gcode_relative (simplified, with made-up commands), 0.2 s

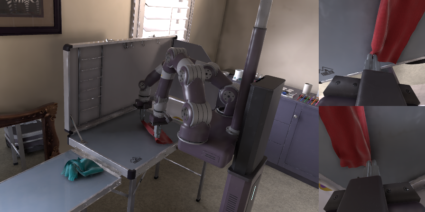R 561 -119 841, -1 -1 -100, 51 86 -1, 2. L 366 -8 840, -1 0 -100, -49 -87 1, 2. Base. Camera -389 1166 1580, 51 -78 -37, -81 -58 11

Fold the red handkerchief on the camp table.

T1 G91 G1 X9.5 Y17.0 Z-12.8 A0.0 B0.0 C0.0 S2.6
T2 G91 G1 X10.0 Y17.6 Z-12.4 A0.0 B0.0 C0.0 S4.2
